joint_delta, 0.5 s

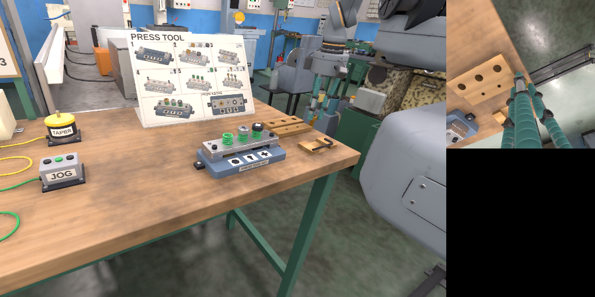R joints -2 41 53 89 -11 44 -67, 547 -253 56, 0 1 -100, 28 -96 -1, 28. Torso joints 843. Camera 49 396 335, 74 -45 -50, -48 -87 7

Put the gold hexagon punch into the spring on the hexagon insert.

R450511354592477558528492
